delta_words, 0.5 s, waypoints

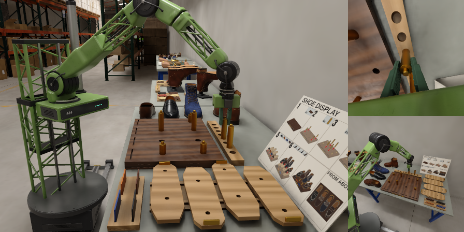R 234 378 1112, 0 100 0, 100 0 7, 24. Base. Camera 467, 0 29 96, 100 -1 0

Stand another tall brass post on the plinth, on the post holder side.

R left 7 up 46 near 2 tipaway 0 close 8 B500500500
